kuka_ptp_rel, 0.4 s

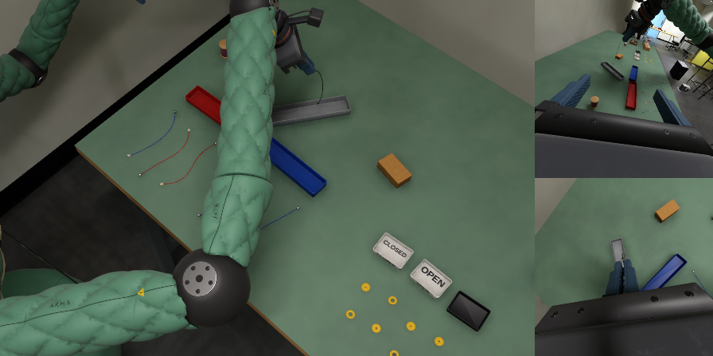R joints 102 11 -85 82 71 -91 -105, 891 152 205, 51 -4 -86, -7 -100 0, 4. L joints 18 45 27 123 -80 76 -18, 632 456 219, 62 -76 -20, -77 -64 5, 110. Torso joints 447. Camera 623 -620 1159, 11 49 -87, 97 -24 -1

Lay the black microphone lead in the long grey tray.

R: PTP_REL {A1 -0.80, A2 -3.43, A3 -0.07, A4 -8.47, A5 -1.33, A6 2.86, A7 -5.04}
R: GRIP(0.0)
L: PTP_REL {A1 0.00, A2 0.03, A3 0.03, A4 0.09, A5 -0.01, A6 -0.01, A7 0.08}
